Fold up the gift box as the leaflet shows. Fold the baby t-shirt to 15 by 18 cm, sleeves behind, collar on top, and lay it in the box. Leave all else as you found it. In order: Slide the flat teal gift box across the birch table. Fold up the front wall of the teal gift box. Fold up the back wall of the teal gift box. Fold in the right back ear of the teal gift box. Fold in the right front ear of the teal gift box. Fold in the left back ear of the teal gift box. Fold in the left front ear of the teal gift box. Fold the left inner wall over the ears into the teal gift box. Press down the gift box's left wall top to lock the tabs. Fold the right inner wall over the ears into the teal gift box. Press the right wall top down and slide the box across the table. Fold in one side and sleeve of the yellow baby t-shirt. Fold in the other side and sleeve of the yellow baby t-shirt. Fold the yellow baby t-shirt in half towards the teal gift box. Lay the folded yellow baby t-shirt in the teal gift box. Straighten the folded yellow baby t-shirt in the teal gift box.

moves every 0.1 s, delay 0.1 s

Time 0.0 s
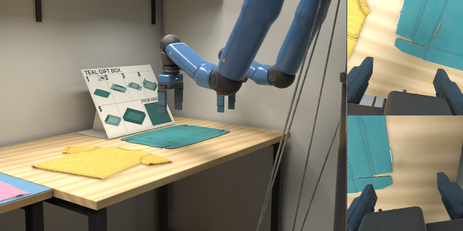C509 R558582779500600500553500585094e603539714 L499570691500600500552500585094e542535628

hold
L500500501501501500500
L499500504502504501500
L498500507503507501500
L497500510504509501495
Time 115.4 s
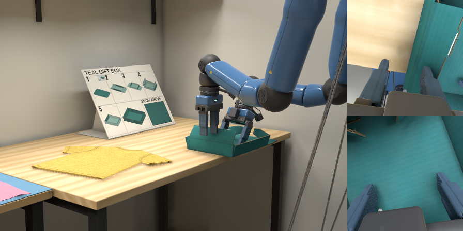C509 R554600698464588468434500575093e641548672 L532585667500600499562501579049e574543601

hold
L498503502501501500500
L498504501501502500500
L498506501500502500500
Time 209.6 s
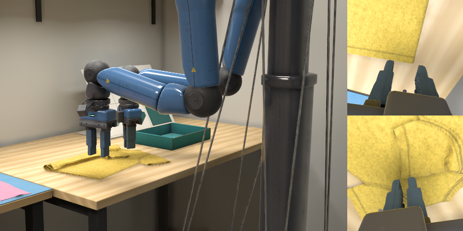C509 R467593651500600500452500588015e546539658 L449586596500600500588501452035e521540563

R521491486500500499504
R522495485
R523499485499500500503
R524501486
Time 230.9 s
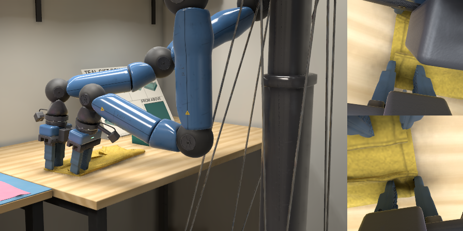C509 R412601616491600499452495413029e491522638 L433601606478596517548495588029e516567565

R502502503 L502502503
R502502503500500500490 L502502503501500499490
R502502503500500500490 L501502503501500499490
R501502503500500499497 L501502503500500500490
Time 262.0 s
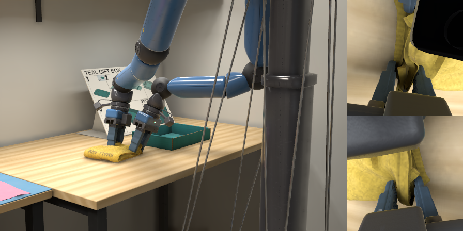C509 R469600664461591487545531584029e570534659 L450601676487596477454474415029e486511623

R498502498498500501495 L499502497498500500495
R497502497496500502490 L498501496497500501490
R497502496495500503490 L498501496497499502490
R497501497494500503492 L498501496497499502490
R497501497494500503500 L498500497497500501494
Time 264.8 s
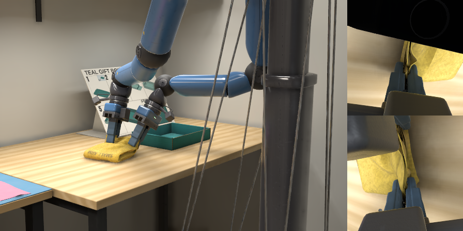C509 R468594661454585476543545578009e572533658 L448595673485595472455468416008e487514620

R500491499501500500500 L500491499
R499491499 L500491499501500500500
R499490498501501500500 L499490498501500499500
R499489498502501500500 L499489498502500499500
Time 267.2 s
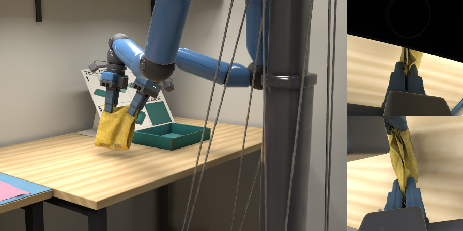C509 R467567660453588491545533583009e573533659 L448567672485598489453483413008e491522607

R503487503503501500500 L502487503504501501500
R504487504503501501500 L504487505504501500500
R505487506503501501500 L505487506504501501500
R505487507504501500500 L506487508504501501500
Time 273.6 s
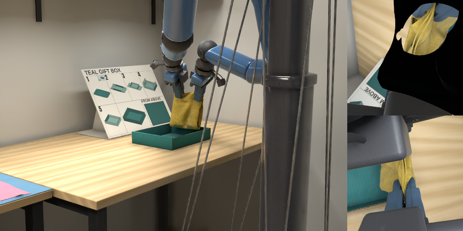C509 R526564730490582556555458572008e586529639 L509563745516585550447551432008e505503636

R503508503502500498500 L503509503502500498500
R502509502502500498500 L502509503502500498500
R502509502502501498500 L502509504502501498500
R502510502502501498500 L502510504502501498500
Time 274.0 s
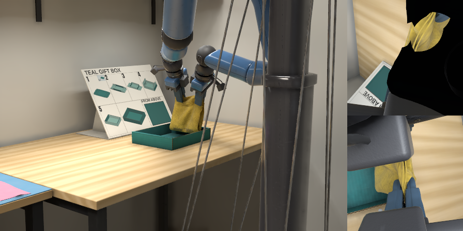C509 R527568731493581559554454570008e586529639 L510567747519583553449554433008e505501638

R502510502501500498500 L502510502502500498500
R501506501 L501505501
hold
L500500500
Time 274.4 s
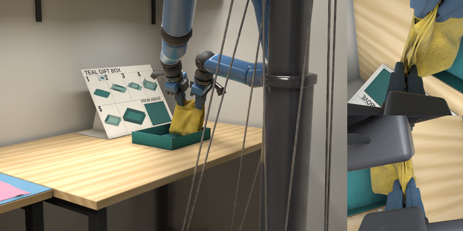C509 R527571732495580560553452570008e586529639 L510571748521582554450556434008e504498640

hold
hold
hold
R500501499 L499501499500500499500
R499502498500501499500 L499503497
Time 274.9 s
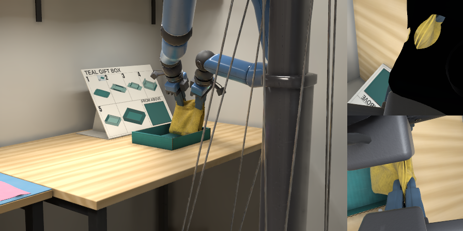C509 R527571732495580560553452570008e586529639 L510571748521582554450556434008e504498640

R499503497 L498503496
R498503496 L497503496500501500500
R498502495 L497502496
R498502496 L497502496
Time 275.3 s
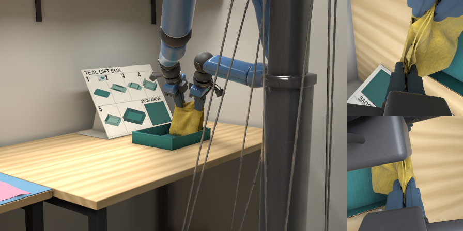C509 R527573730496580560554452569008e587529640 L509572746522582553449556434008e503499639

R497502496499500499500 L496502495500500499500
R496501495 L496502494
R496501494 L495501494
R496501494 L495501494
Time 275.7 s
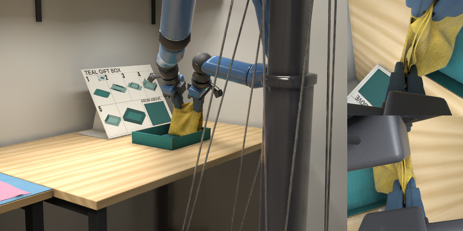C509 R525574728496581559553452570008e587529641 L508573744523582553450556434008e503502637

R496501493500501500500 L495501493
R495501493499501500500 L495500492499501500500
R494501492 L494501491
R494501492499500500500 L493500492500500499500
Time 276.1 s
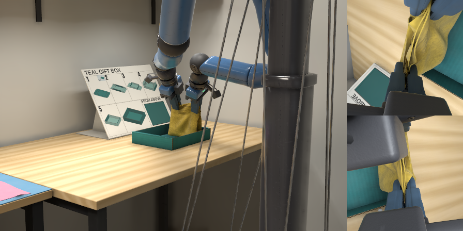C509 R523574725497581558554452569008e589529643 L505573740523582552449556434008e502506633

R494501492 L493501491
R494501492499500500500 L494501491
R495501492 L494502492500501499500
R495502493499501499500 L494502493
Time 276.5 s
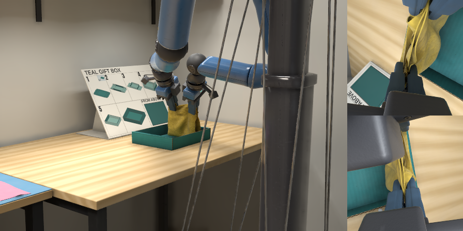C509 R520575722497582557554453570008e589530645 L502574737524582552450556434008e501510629

R495503493 L494503492
R494504493 L494504492499500499500
R494504492500500499500 L494503492
R495504492499501499500 L494504492500501499500
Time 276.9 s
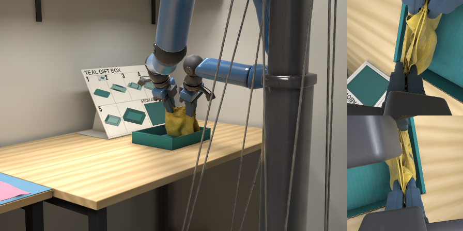C509 R518576719498582557554453570008e589530647 L500576733525582551450556434008e499512626

R495504493499501499500 L494505492500501499500
R495504493 L495504493
L497502496
R499501498
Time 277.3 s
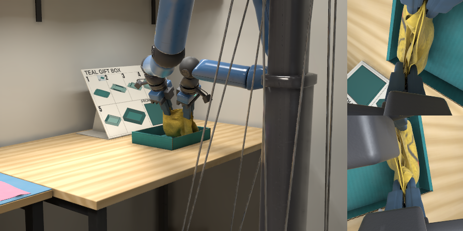C509 R516578715500583556554453570008e589530649 L497578730526582550450556434008e498514624

hold
R501500500
L500500500
R500500499 L500500499
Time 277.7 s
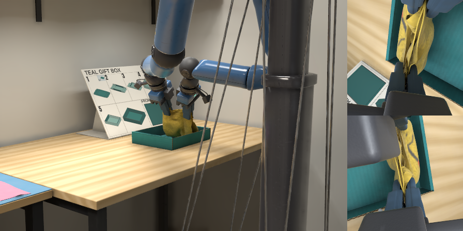C509 R516578715500583556554453570008e589530649 L497578730526582550450556434008e498514623

R497501497500500499500 L497501496500501499500
R496502494 L495502494
R495503493 L494503493
R495503493499501499500 L494503492
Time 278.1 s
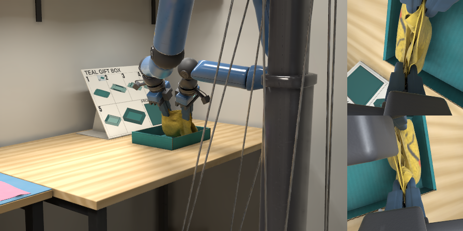C509 R515579714500583556554453570008e588531650 L496578728528582550450556435008e497515623

R495503493 L495503493499500500500
R495504494 L495504494
R496505494 L495505494
R496504494 L495505493500500499500
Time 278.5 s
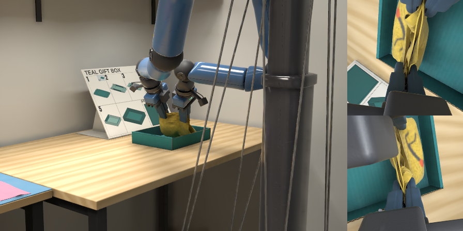C509 R512581711501583555554453570008e587531652 L494580725528583549450556434008e497516620

R496504494 L495505494
R496505494499500500500 L495505494
R496506495 L496506494500501500500
R496507495499501500500 L496507494
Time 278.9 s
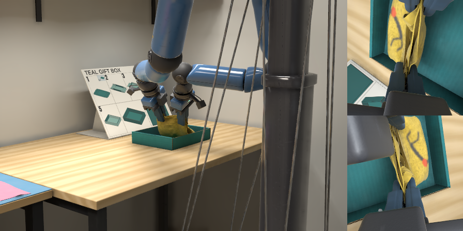C509 R510583708501584554554454570008e586531654 L491583722528583549450556434008e496517618

R496507495 L496507495500500499500
R496507495499500500500 L496507495500500499500
R497506495 L496507496
R498506496499500499500 L497507496
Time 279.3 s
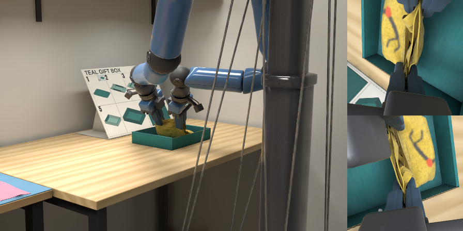C509 R509587706501585553554455571008e585532655 L490586720529583548450556434008e495518617

R498506497 L498506496500501500500
R498506497 L498506497
R498505497 L498505498499500500500
R498505498499501500500 L498506498
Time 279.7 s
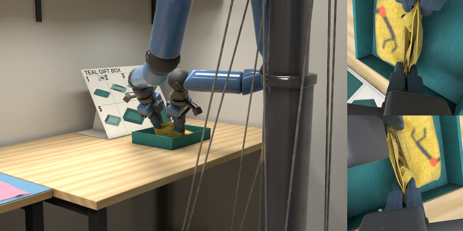C509 R508589705502585553554455571008e584532655 L489589718530583547449556434008e494518617

R498505498 L498506498
R499505498 L498505498
R499505498500500499500 L499505498499501500500
R499505498 L499505499
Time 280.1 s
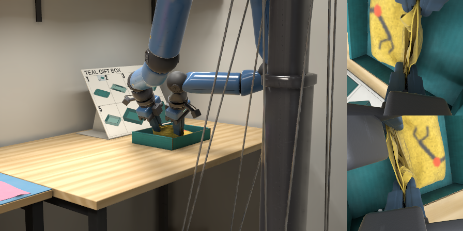C509 R507592704503585552555455571008e583532656 L488592717530583547449555434008e494517618

R500503499 L499503499
hold
L500500500
hold
hold
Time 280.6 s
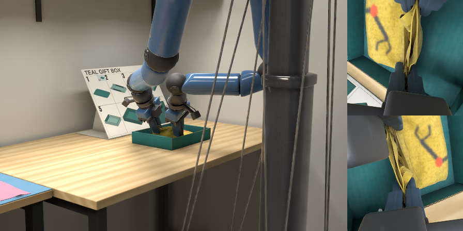C509 R507593704503585552554455571008e582532656 L488593717530584546449555434008e493516619

R501502501501500499500 L501501501501500499500
R501503501 L501503501
R501503501501500499500 L501504502501500499500
R501503502501500499500 L501503502502500499500
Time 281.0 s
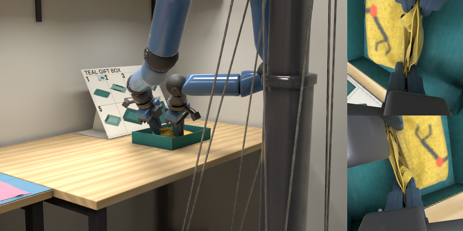C509 R507594704504585553554454570008e582532656 L488594718531583546449556434008e493516619

R501503502501500499500 L501502502
R502502502501500499500 L501502502501499499500
R502501502501500499500 L502501502501500499500
R502501503 L502501503
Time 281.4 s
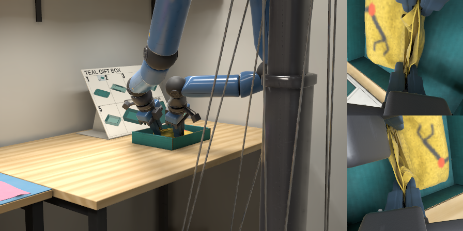C509 R508595705505584554553452570008e582532656 L489595718532582548450557435008e492515621

R502500503501500499500 L502500504501500499500
R503500503 L502500503
R503500503 L503501503
R503500504501501500500 L503501503
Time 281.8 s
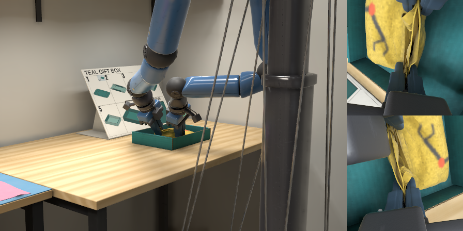C509 R508595706506583555553451569008e582532656 L489595720533581549451558436008e492514622

R503500504 L503500504501500500500
R503501504 L503499504
L502499503
R501500500 L501500501
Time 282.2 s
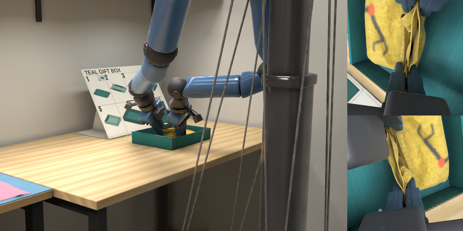C509 R510595708506583556553450568008e582532655 L491595722533581549451559436008e492512624

hold
hold
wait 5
R499501499500500500510 L499501499500500500510
R498501497499499501522 L498502497499500501522
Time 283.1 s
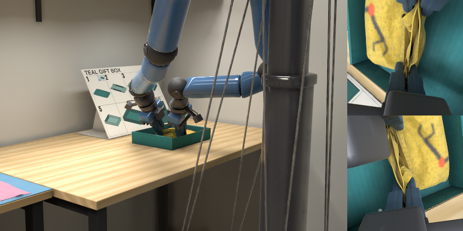C509 R510595708506583556553450568008e582532655 L491595722533581549451559436008e492512624

R498501496497499503500 L497502497497499503500
R498500496495499506527 L498501496496499505534
R497499497495499507500 L498500497496499506500
R497498497495499507500 L498500497496498507524
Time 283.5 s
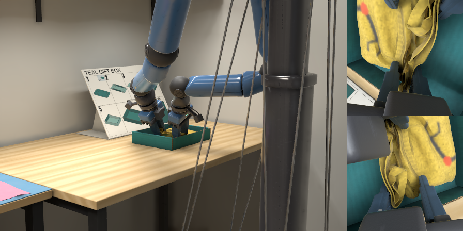C509 R509596706500586551555457572042e584532655 L490596720528585545448553433028e493513624

R498497498494499507500 L499498499496498506500
R500497500495499507500 L500497500496499506500
R500496501496500506500 L500497501496499505500
R501497501497500504503 L500498500497499504500
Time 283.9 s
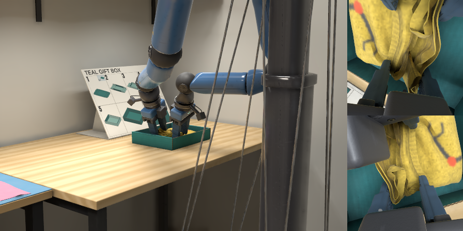C509 R508595706490589544558469575042e587531652 L489595720519590541445544429044e496514623

hold
R500499500500500501500 L500499500
hold
hold
